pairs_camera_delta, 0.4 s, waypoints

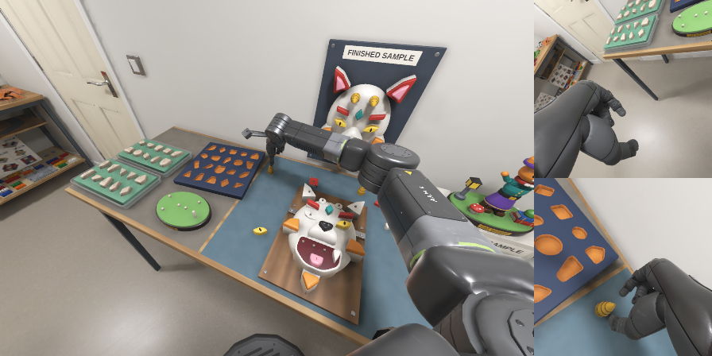R 17 -75 785, -1 74 67, -3 -67 74, 18, tips 15 24 125, 15 70 126, 6 43 74, -10 40 66, -21 39 59. L -488 222 227, -1 74 68, 35 64 -69, 24, tips 15 -20 124, 15 -74 125, 6 -44 74, -10 -40 66, -21 -39 59. Base. Camera 549, 1 -74 -68

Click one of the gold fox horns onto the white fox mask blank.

R: position x=-1 y=+32 z=+34 rotation rx=+0.4 ry=-0.4 rz=-0.3 grip=+1 thumb thumb_x=+0 thumb_y=+0 thumb_z=-1 index index_x=-1 index_y=+0 index_z=+0 middle middle_x=+0 middle_y=+0 middle_z=+0 ring ring_x=+0 ring_y=+0 ring_z=+0 little little_x=+0 little_y=-1 little_z=-1 | L: position x=+0 y=+0 z=+0 thumb thumb_x=+0 thumb_y=+0 thumb_z=+0 index index_x=+0 index_y=+0 index_z=+0 middle middle_x=+0 middle_y=+0 middle_z=+1 ring ring_x=+0 ring_y=+0 ring_z=-1 little little_x=+1 little_y=+0 little_z=+0
